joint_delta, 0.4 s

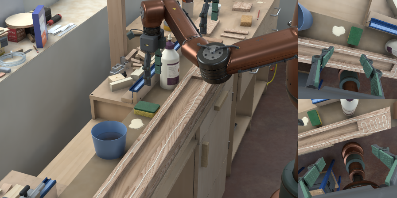R joints 99 41 -80 86 -76 89 -115, 510 -13 1258, 0 0 -100, 0 -100 0, 138. L joints 63 42 -47 86 73 -101 48, 659 214 1125, 1 -4 -100, -3 -100 4, 86. Torso joints 585. Camera 1 1770 2021, 34 -79 -51, -92 -39 -2

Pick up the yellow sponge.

R500500500500501500500500 L528386439315445566443500
